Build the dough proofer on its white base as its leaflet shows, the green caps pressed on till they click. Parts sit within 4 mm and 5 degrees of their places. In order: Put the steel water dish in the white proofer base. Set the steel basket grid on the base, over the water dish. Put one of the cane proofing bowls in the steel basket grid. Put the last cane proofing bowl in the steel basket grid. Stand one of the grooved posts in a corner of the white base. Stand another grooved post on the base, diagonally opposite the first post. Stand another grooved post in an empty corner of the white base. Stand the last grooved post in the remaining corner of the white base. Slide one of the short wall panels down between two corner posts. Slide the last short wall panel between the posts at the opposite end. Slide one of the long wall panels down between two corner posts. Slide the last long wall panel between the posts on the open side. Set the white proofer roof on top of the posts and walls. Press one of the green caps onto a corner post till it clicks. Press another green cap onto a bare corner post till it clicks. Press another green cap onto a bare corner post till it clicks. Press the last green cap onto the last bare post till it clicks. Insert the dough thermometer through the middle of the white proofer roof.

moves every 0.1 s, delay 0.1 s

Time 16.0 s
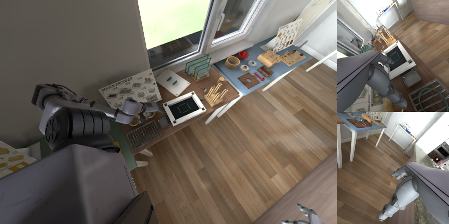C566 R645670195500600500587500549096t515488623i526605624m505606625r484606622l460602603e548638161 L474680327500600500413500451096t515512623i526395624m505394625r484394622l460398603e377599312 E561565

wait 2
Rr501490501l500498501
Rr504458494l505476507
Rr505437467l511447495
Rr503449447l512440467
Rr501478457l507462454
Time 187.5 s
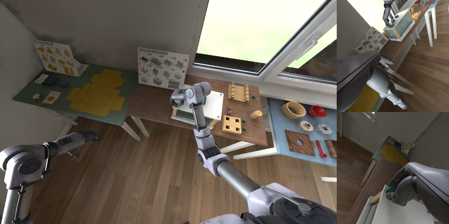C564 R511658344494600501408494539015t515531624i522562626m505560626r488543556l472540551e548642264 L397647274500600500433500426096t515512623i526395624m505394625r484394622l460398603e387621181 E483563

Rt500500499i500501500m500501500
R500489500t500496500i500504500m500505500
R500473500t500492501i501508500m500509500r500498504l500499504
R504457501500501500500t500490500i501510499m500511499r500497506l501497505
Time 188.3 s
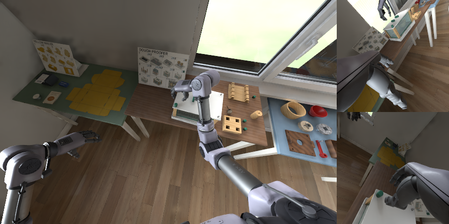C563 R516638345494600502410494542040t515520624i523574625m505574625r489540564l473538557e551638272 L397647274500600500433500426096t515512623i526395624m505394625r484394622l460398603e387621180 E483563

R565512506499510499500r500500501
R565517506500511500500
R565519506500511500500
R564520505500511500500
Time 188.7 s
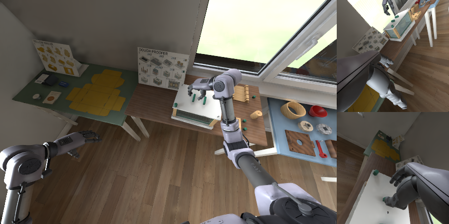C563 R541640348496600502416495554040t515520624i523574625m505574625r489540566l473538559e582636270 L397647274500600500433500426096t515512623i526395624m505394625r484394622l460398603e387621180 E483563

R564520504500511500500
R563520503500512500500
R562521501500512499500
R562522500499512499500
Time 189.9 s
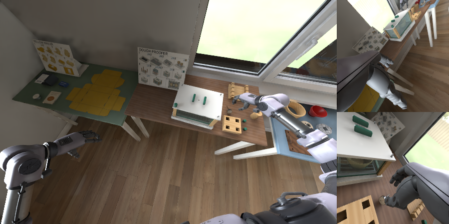C563 R619668346498600501458498591040t515520624i523574625m505574625r489540566l473538559e639596247 L397648274500600500433500426096t515512623i526395624m505394625r484394622l460398603e387621180 E483563

R555530481499517499500
R548535480500516499500
R539543482500514499500
R524545488500509499500
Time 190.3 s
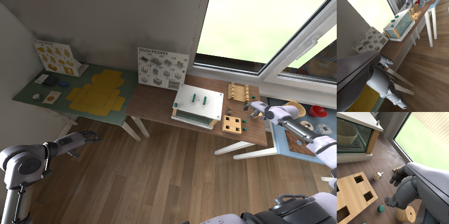C563 R642680339499600501480499598040t515520624i523574625m505574625r489540566l473538559e640595243 L397648274500600500433500426096t515512623i526395624m505394625r484394622l460398603e387621180 E483563

R510540494499504499500
R502527499
R499513501
hold
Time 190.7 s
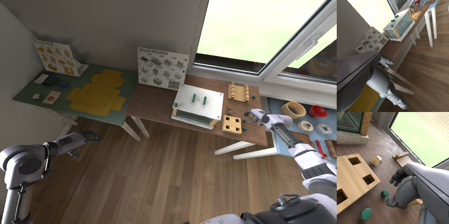C564 R648696335499600500488500599040t515520624i523574625m505574625r489540566l473538559e633612241 L397648274500600500433500426096t515512623i526395624m505394625r484394622l460398603e387621181 E483563

hold
hold
R499505500t500503500i500497500m500496500
R499510500t500504500i500495500m500495500
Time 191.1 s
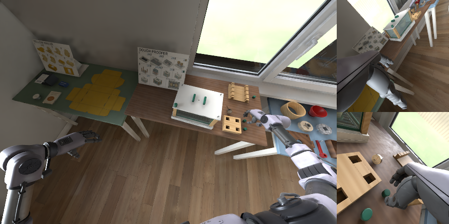C564 R648697335500600500488500599040t515520624i523574625m505574625r489540566l473538559e632613242 L397648274500600500432500426096t515512623i526395624m505394625r484394622l460398603e387621181 E483563

R499513500t500504500m500495500
R499512500t500504500i500495500m500495500
R500509500i500495500m500495500
R500506500t500503500i500495500m500495500
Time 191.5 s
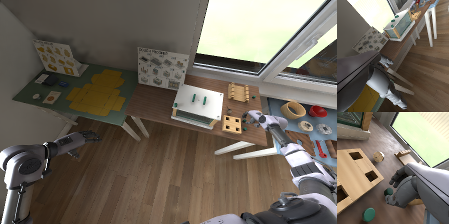C564 R648702335500600500488500599030t515524624i522569625m505568625r489540566l473538559e629617243 L397648274500600500433500426096t515512623i526395624m505394625r484394622l460398603e387621181 E483563

Rt500503500i500495500m500495500
R500501500t500504500i500495500m500495500
Rt500504500i500495500m500495500
Rt500504500i500495500m500495500
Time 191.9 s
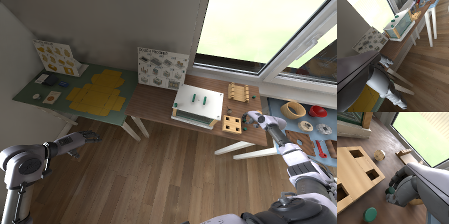C564 R648703335500600500488500599020t515528624i522563625m505562625r489540566l473538559e627619243 L397648274500600500433500426096t515512623i526395624m505394625r484394622l460398603e387621181 E483563

Rt500499500i500499500m500497500
Rt501517495i499492497m500493496r500500499l500500499
Rt504534485i499484493m500485491r500500497l500500497
Rt506545476i498478490m500480488
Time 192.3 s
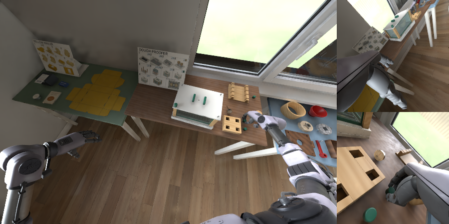C564 R648703335500600500488500599014t515530624i522559625m505559625r489540565l473538559e627619243 L397648274500600500433500426096t515512623i526395624m505394625r484394622l460398603e387621181 E483563

R500497500r500500497
R499482500i498478490m500479488r500500497l500500498
R496465501t504536483i498481492m500482490l500500498
R484453505t503532486i499483493m500483492r500500497l500500498
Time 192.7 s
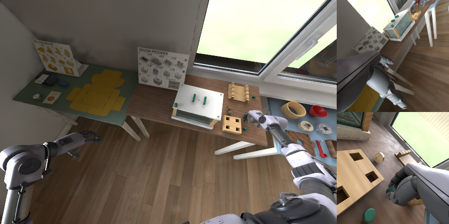C564 R648698335500600500488500599012t515532623i522559625m505559625r489540561l473538556e629616242 L397647274500600500433500426096t515512623i526395624m505394625r484394622l460398603e387621181 E483563

R468451509t504536482i498481492m500481490r500501497l500501498
R453455512t505540479i498479491m500479489l500501498
R445461514t506542477i498478490m500478487r500501498l500501498
R442465516r500501498l500501498
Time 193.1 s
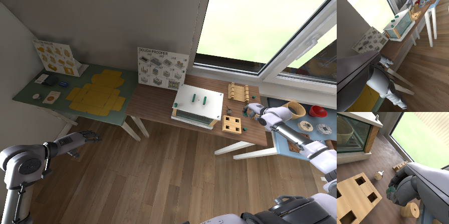C564 R633679339501600500488500599012t515532623i521559625m505559625r488541558l473539553e639599240 L397648274500600500433500426096t515512623i526395624m505394625r484394622l460398603e387621181 E483563

R443466518
R443467520r500501499l500501499
R443469521
R440469523
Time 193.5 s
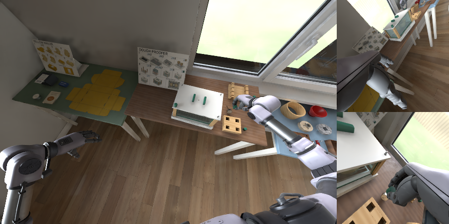C564 R610665347500600500488500599012t515532623i521559625m505559625r488542556l472540551e636605243 L397648274500600500432500426096t515512623i526395624m505394625r484394622l460398603e387621181 E483563

R441470524
R441472524500500500500
R441474525
R441475526
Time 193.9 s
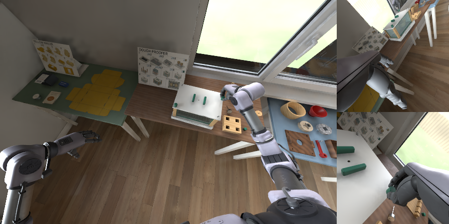C564 R585653357500600500488500599012t515532623i521559625m505559625r488542556l472540551e612629255 L397648274500600500432500426096t515512623i526395624m505394625r484394622l460398603e387621181 E483563

R441476527
R441478528
R440479529t506537481i498480491m500479488r500501499
R440479531t507541478i498478490m500477487
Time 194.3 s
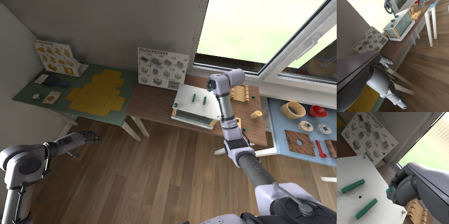C564 R561643368500600500488500599012t515532623i521559625m505559625r488542556l472540551e578636273 L397648274500600500432500426096t515512623i526395624m505394625r484394622l460398603e387621181 E483563

R441480531r500501500
R442483531
R443488531
R451506527
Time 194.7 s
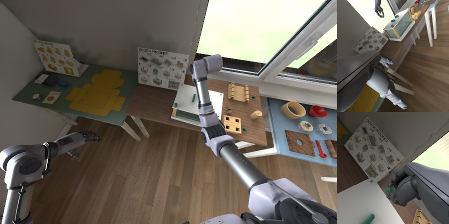C564 R537635380500600499488501599012t515532623i521559625m505559625r488543556l472540551e550626285 L397648274500600500432500426096t515512623i526395624m505394625r484394622l460398603e387621181 E483563

R464526520
R482540510
R493542505
R500533501
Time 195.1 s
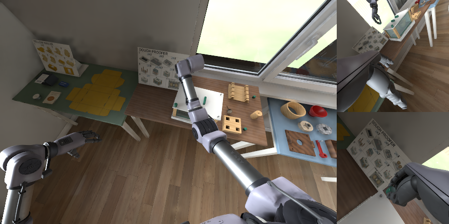C564 R523645388500600499488501599012t515532623i521559625m505559625r488543556l472540551e538619288 L397648274500600500433500426096t515512623i526395624m505394625r484394622l460398603e387621181 E483563

R501520500
R501509500t506538481i498479491m500479488
Rt505532486i499483493m500482491r500500499l500501499
Rt504530487i499484493m500483491
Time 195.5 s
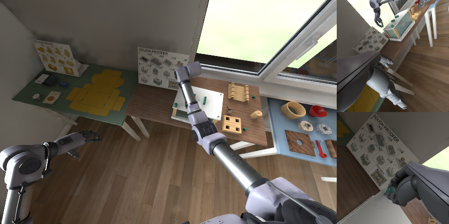C564 R523652388500600500488500599012t515532623i521559625m505559625r488543556l472540551e539622286 L397648274500600500433500426096t515512623i526395624m505394625r484394622l460398603e387621181 E483563

hold
hold
R500502500502500500500
R500505500504500500500
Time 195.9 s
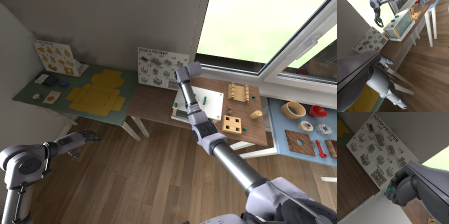C564 R523652388500600500488500599012t515532624i521559625m505559625r488543555l472541550e539622286 L397648274500600500433500426096t515512623i526395624m505394625r484394622l460398603e387621181 E483563

R500508499
R500511499
R500513500
R500515499
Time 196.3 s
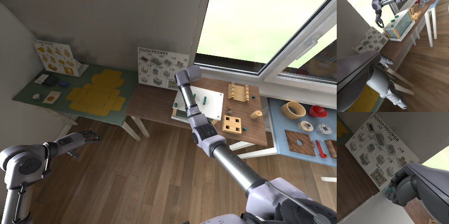C564 R523656388500600504488497599012t515532624i521559625m505559625r488543555l472541550e539624284 L397648274500600500433500426096t515512623i526395624m505394625r484394622l460398603e387621181 E483563

R501514498
R501512498t504532486m500483491r500500501l500500501
R501513497t505536483i499482492m500481490
R500511496499500500500t506540479i498480491m500479488
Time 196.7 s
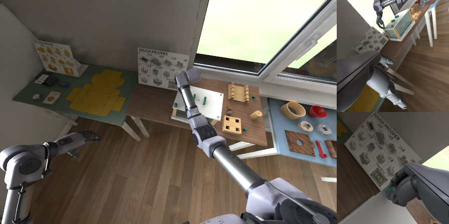C563 R523659388500600505488495599012t516532623i521558625m505559625r488543555l472541551e539625283 L397648274500600500433500426096t515512623i526395624m505394625r484394622l460398603e387621180 E483563

R500505497t506541477i498479490
R500500498t506541478m500478488
R500497499
R501495500
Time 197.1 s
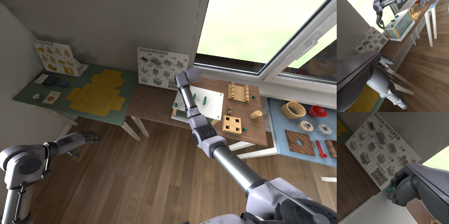C564 R523658388500600504488496599011t516532623i521558625m505559625r488543556l472541551e539625283 L397648274500600500433500426096t515512623i526395624m505394625r484394622l460398603e387621181 E483563

Rt504535483i499482493m500481490r500500499l500500499
Rt504534484i499483493m500482490
Rt505538481i498481492m500480489
Rt505541478i498479490m500478487
Rt503532486i499483493m500483491
R500499501t501512496i500494498m500494497
R500501501t500499500i500501500m500501500
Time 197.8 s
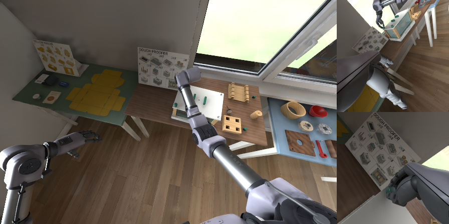C564 R523657388500600504488496599012t516532624i521558625m505559625r488543555l472541550e539625283 L397647274500600500433500426096t515512623i526395624m505394625r484394622l460398603e387621181 E483563

hold
R500499500i500501500m500501500
Rt500500499
R500495500t500498500i500502500m500502500
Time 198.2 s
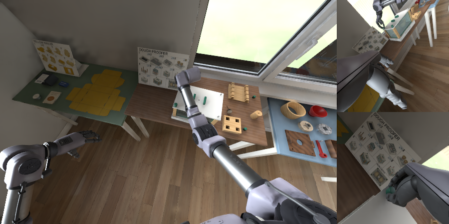C564 R523658388500600504488496599017t516529624i522561625m505561626r488543555l472541550e539625284 L397648274500600500433500426096t515512623i526395624m505394625r484394622l460398603e387621181 E483563

R500481500t500494500i501507499m500507499r500499503l500499503
R500463500t500491500i501512499m500511499r500499505l500499504
R501447500t500492500i501511500m500511500r500499506l500499504
R504440498r500499505l500499505
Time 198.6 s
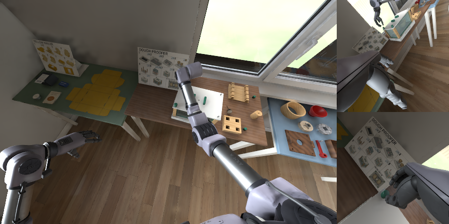C564 R523647388500600504488496599033t516522624i523570625m505570625r488542559l472540553e539623285 L397648274500600500433500426096t515512623i526395624m505394625r484394622l460398603e387621181 E483563

R519447490499503500500t500499501r500499505
R536462482499505500500r500499504l500499504
R549492475499507500500r500499503l500499503
R554514472499507500500r500499502
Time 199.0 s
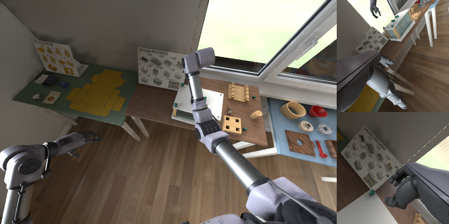C563 R533628383500600504493496600040t515519625i523574625m505574625r489541565l473539558e542621288 L397648274500600500433500426096t515512623i526395624m505394625r484394622l460398603e387621181 E483563

R558527469498508500500
R558528470499508500500
R556528471499508500500
R556528470499508500500
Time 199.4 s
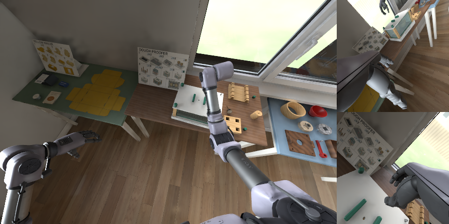C563 R557638371500600504504496600040t515520625i523574625m505574625r489540566l473538560e561633279 L397647274500600500433500426096t515512623i526395624m505394625r484394622l460398603e387621180 E483563

R556529469499508500500
R556529469499509500500
R554529470499509500500
R555530469499509500500
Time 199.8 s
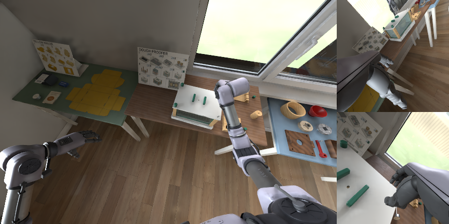C564 R579650358500600503516497599040t515520625i523574625m505574625r489540566l473538560e588639264 L397647274500600500433500426096t515512623i526395624m505394625r484394622l460398603e387621181 E483563

R555530469499509500500
R555530468499509500500
R553531469500509501500
R552531469500509501500
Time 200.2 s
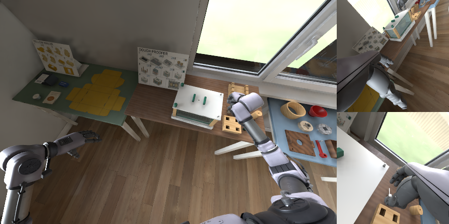C564 R602662345501600501529498596040t515520625i523574625m505574625r489540566l473538560e618629245 L397647274500600500433500426096t515512623i526395624m505394625r484394622l460398603e387621180 E483563

R551532468499510501500
R551532468499510500500
R552534467500510500500
R549534468500510501500
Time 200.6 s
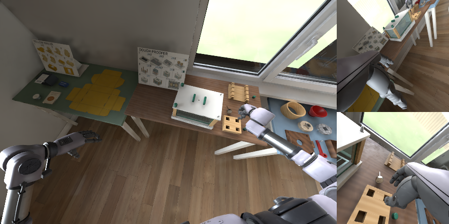C564 R624676332501600501542499591040t515520625i523574625m505574625r489540566l473538560e638604235 L397648274500600500433500426096t515512623i526395624m505394625r484394622l460398603e387621180 E483563

R547535469499510501500
R543535471499509500500
R529535480500506500500
R512531491500503500500
